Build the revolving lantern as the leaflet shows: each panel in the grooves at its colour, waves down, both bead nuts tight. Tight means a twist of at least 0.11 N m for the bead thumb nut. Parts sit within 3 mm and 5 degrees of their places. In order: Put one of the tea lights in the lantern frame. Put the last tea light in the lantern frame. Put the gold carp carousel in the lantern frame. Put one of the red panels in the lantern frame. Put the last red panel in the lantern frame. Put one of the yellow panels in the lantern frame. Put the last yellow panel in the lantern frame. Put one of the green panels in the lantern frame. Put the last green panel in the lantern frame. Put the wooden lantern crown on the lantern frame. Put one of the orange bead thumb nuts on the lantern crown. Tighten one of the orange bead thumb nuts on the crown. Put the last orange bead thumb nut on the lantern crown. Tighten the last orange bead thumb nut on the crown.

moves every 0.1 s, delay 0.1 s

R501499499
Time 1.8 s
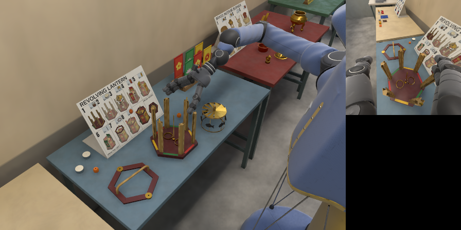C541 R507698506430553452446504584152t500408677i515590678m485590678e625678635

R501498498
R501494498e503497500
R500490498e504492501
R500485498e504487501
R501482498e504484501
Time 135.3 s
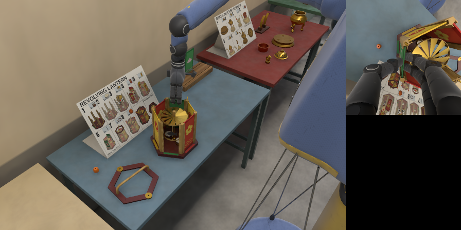C541 R505716530498600491487491401000t500489676i515510678m485509678e587587596

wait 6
Rt500508496i500494497m500493497
Rt500504499i500497499m500496499
Rt500499500i500501500m500501500
Rt500498500i500502500m500502500
Rt500497500i500503500m500503500
Rt500496500i500504500m500504500
Rt500495500i500505500m500506500
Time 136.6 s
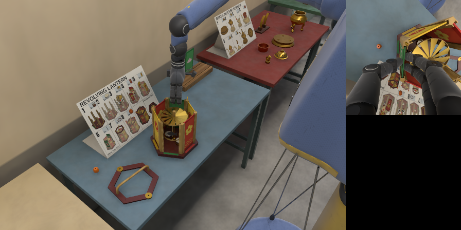C541 R505716530498600491486491401003t500486676i515512678m485511678e587587596

Rt500497500
hold
hold
hold
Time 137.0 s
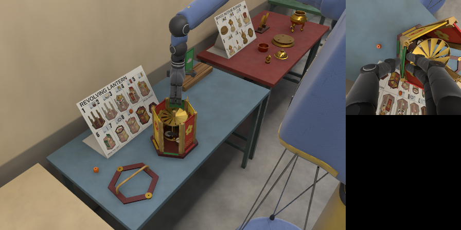C541 R505716530498600491486491401012t500482676i515517678m485517678e587587596

hold
R501490498
R501480498
R501467501500499500500
R502459507500498500500
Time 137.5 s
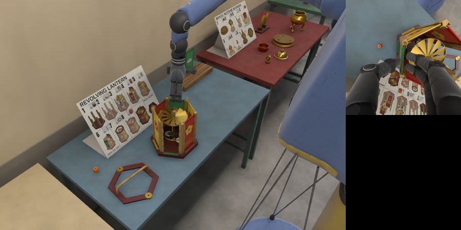C541 R505708530497600491487491401012t500482676i515517678m485517678e589582597

R504464522500495500500
R506476538500491500500
R508490548500489499500e524488511
R508498551501488499500e521492509
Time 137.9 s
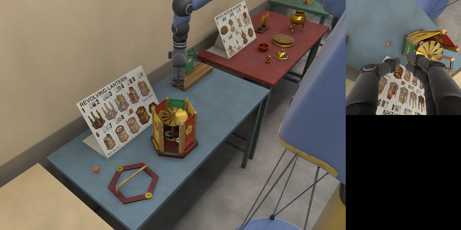C541 R508697545499600491499491400012t500482676i515517678m485517678e599574602

R507501551501488500500e520496509
R507501550501488500500e519496509
R509502550502489500500e518496508
R509501550502489500500e514498506
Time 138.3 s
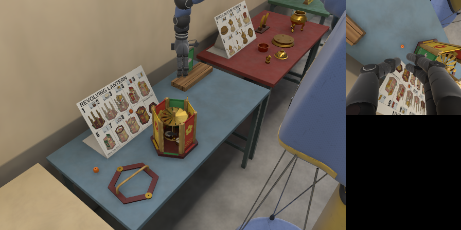C541 R511699569500600491517491402012t500482676i515517678m485517678e608572605

R509501550501488500500e514499506
R509502550501488500500e510499504
R508502551501488500500e508498503
R509501551501488500500e505499502
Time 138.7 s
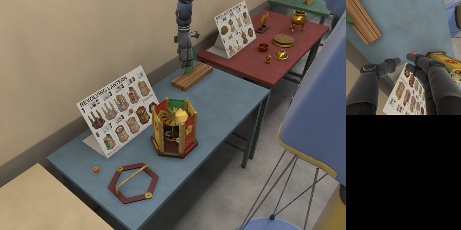C541 R515700592502600492535491407012t500482676i515517678m485517678e614570608

R509501550502489500500e503499501
R508501550502489500500
R508501550501488500500
R508501550501488500500e498509501
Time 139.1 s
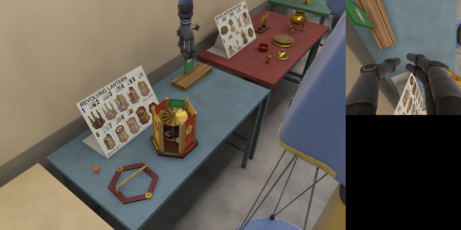C541 R519701615504600493551492415012t500482676i515517678m485517678e615569608

R509501550501488500500e498515502
R510502551501488500500
R509502550501488500500
R508501550502489500500e486515497
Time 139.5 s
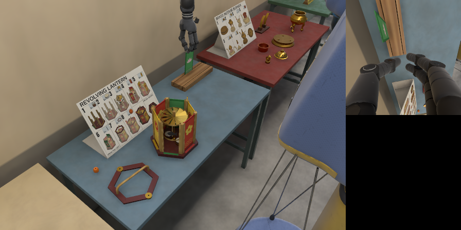C541 R523703639505600493567491426012t500482676i515517678m485517678e614573609

R507501546502489500500e485520497
R508504541501490500500
R505508528501493500500
R503511515
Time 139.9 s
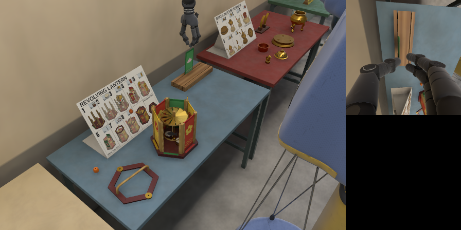C541 R526705657506600494576491436012t500482676i515517678m485517678e610579607

R501510505502499500500
R501507501
R501504499
R500502498
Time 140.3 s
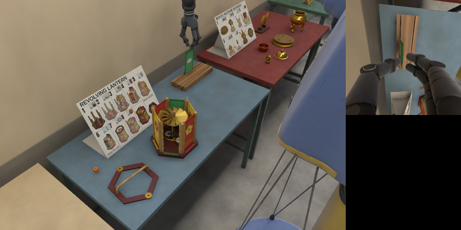C541 R526709659506600495577492437012t500482676i515517678m485517678e608582607

R500500498500500500500
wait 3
R501498498
hold
hold
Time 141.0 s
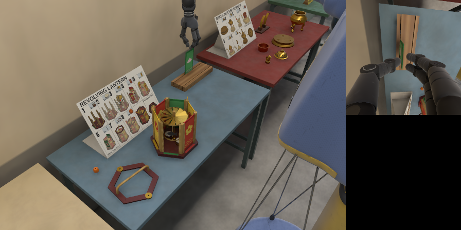C541 R526710659506600495577492437012t500482676i515517678m485517678e608582607

R501505498500499500500e493514498
R501512498e493524498
R501515499
R501514499
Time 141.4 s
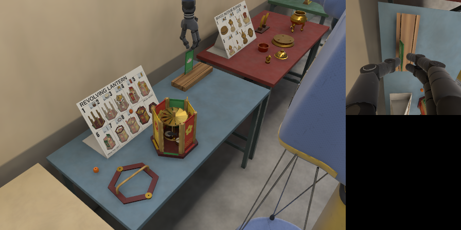C541 R526715659506600495578492438012t500482676i515517678m485517678e608588607

R500511498
R500508498
R501504498
hold
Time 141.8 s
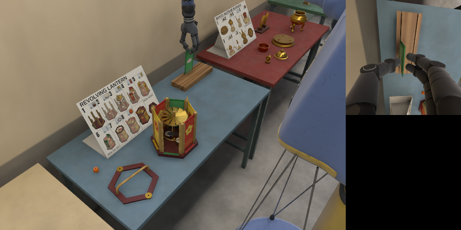C541 R526719659506600495578492438012t500482676i515517678m485517678e607590607

hold
Rt500504501i500495500m500495500
Rt500505501i500494500m500494500
R500498498t500505500
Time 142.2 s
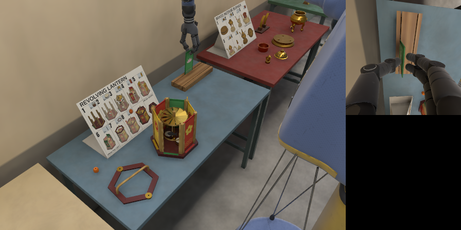C541 R526719659506600495578492438006t500485677i515514679m485514679e607590607

Rt500506499i500494499m500494499
R501496498t500503499i500498499m500498499
R501489498t500506497i500496498m500496498
R500479498t500509496i500494497m500494497
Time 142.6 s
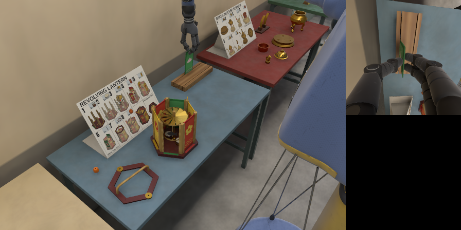C541 R526718659506600495578492438000t500488677i515511678m485511678e608589607

R500466497t500510496i500492497m500493497
R500458493500501500500
R498460478500504500500
R495467462500506500500
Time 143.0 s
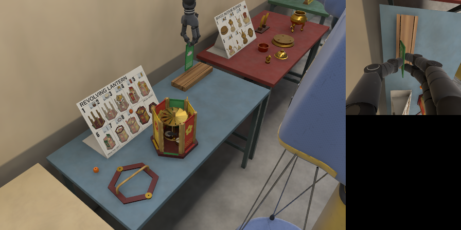C541 R525702655505600495576493435000t500489676i515510678m485510678e613579609

R494474453500507500500m500493497
R493479450500509500500e510491502
R493481448499509500500e507492501
R493481448499509500500e504493500
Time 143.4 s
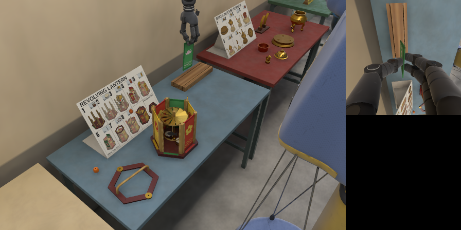C541 R523692634504600496568494426000t500489676i515510678m485510678e621573611

R492480448499509501500e501486498
R493481447499508501500e498482496
R493479447499508501500e499486497
R493480448499509500500e498494498
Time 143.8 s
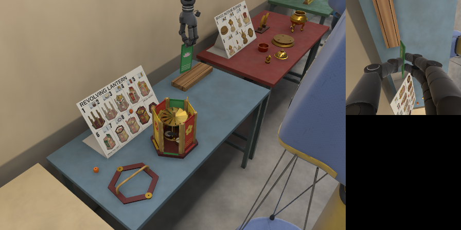C541 R519684612501600496557496418000t500489676i515510678m485510678e623565610

R492481448498509500500e495494497
R492481447498509500500e492483493
R493480448499509501500e489481491
R493479447499509501500e490488493
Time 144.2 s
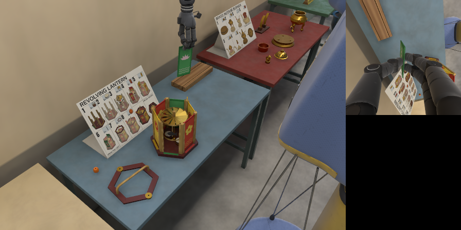C541 R516676589500600495545496411000t500489676i515510678m485510678e620558607

R493480448499508500500e489496495
R493481448499508500500e487496494
R493482448498509501500e487492492
R492480448498509501500e485479487
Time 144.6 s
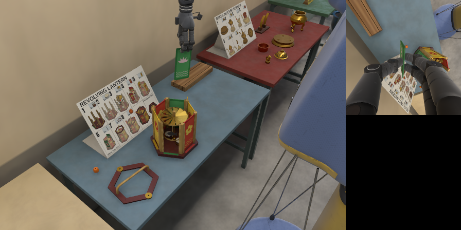C541 R513668567497600495533496406000t500489676i515510678m485510678e615553604

R493479448499508501500e483478485
R493480448499508500500e482487487
R493481449499509500500e482494489
R493480449499509501500e482494489
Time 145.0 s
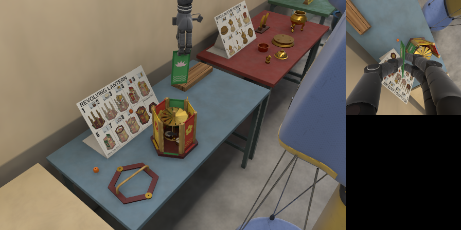C541 R510659545496600495520496402000t500489676i515510678m485510678e607545597

R493480448498508501500e481494488
R493480448498508501500e480493486
R493480448499509500500e478493484
R493480448499509500500e477493483
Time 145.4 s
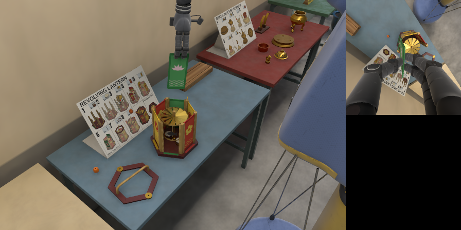C541 R507651522493600494507495400000t500489676i515510678m485510678e597541590

R493482448499508501500e477493482
R493485448499508501500e476495481
R494496448498509500500e473501480
R494508450498508500500
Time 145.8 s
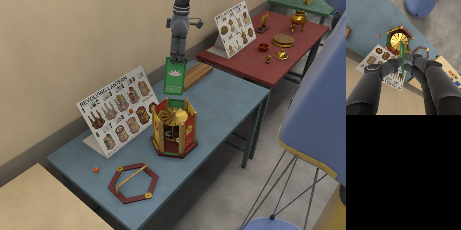C541 R504646499492599494493494400000t500489676i515510678m485510678e585538580

R495524460499506501500
R496534472499505501500
R498533484
R500526493e491518501
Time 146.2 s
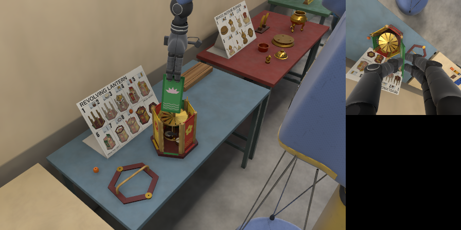C541 R501659487491599494486492401000t500489676i515510678m485510678e574546575

R501517497
R501510497
R501506497
R500503498
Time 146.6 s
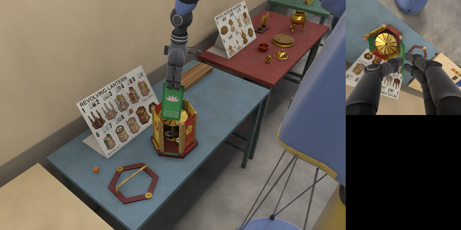C541 R502665486491599493486492401000t500489676i515510678m485510678e572550575

R500501499
R500500499
hold
hold
hold
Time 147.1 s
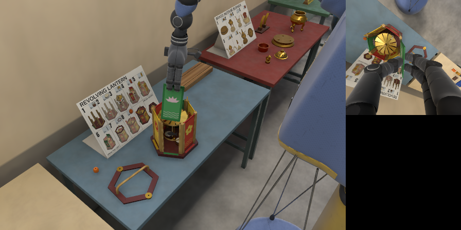C541 R502665486490599493486492401000t500489676i515510678m485510678e572550575

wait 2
R500500498500501500500
R500502499
R500504499500501500500
R501505499
R501505498
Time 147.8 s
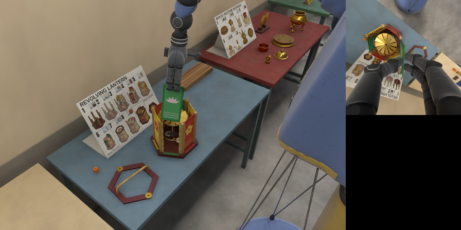C541 R502667486490599493485492402000t500489676i515510678m485510678e572552576

R501504498
R503503498
R504502498
R503503498
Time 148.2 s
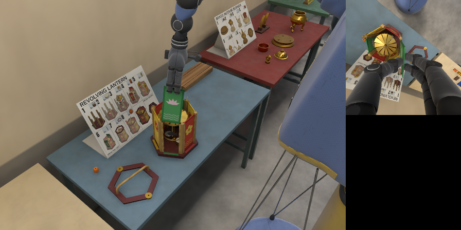C541 R502669486490599493485492402000t500489676i515510678m485510678e572553576

R500504498
R498504498
R497504499500501499500
R497503499500501498500
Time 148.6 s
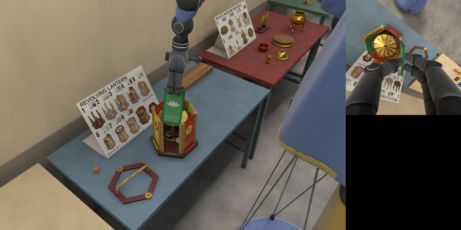C541 R502671486491599493484492402000t500489676i515510678m485510678e571555576

R497503499500500498500
R498503499
hold
hold
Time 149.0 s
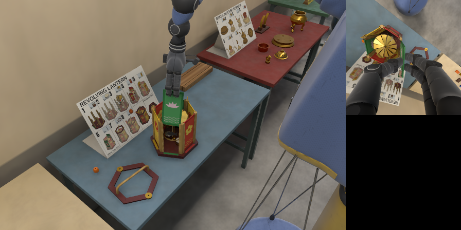C541 R501673487493600493484492402000t500489676i515510678m485510678e570556575

R498506499500500499500
R495514499500500497500e493510497
R493519499500500496500e490512494
R494522499500499496500e490514495
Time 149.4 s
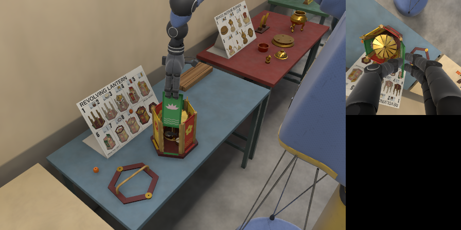C541 R500677487496600493484492402000t500489676i515510678m485510678e567559573

R496529499e491521498
R499536499e493527502
R501540499e493529501
R501540499e494528501
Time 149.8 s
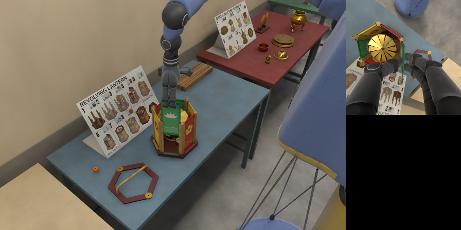C541 R498692487499600492484492402000t500489676i515510678m485510678e563569572

R501541499e494529500
R500539498m500494498e494528499
R501532498e496524500
R501523499e497518499
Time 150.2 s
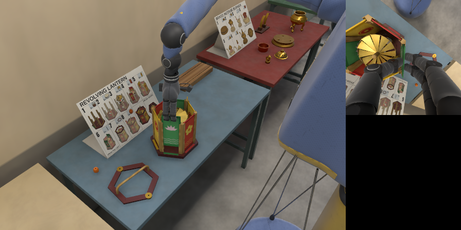C541 R498710487499600492484492402000t500489676i515510678m485510678e560581571

R501516499
R500510499
R500505499
hold
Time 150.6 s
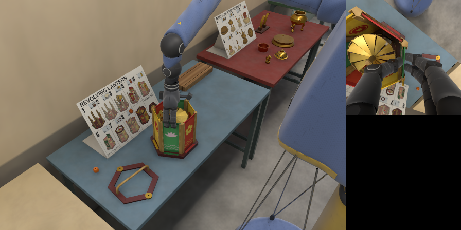C541 R498716487499600492484492402000t500489676i515510678m485510678e559585571

hold
Rt500506497i500494497m500495498
Rt500502499i500498499m500498499
Rt500499500i500501500m500501500
Rt500498500i500502500m500502500
Rt500497500i500503500m500504500
Rt500496500i500504500m500504500
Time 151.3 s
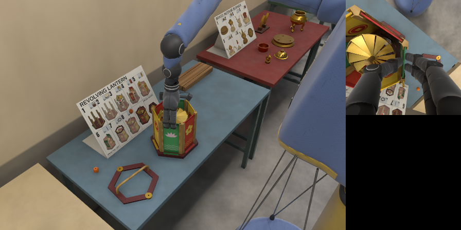C541 R498717487499600492484492402003t500487676i515512678m485513678e559585571

Rt500495500i500504500m500505500
R501499498m500502500
Rm500501500
hold
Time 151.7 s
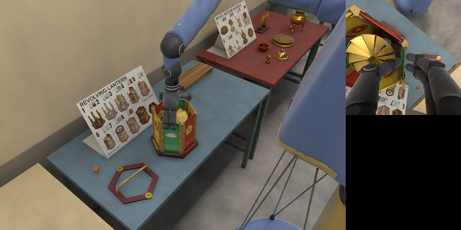C541 R498717487499600492484492402011t500482676i515516678m485516678e559585571

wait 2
R500492499
R500483499
R500473498
R500466498e505477502
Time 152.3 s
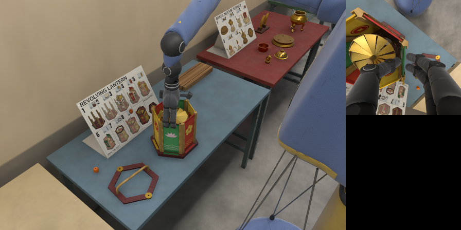C541 R499712487499600492484492402011t500482676i515516678m485516678e560581572

R500464499
R500466499
R499474499
R500483498
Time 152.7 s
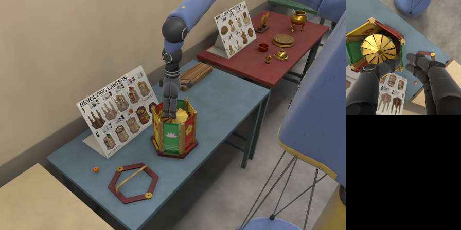C541 R498697487498600492484492402011t500482676i515516678m485516678e563571573

R500491498
hold
hold
hold
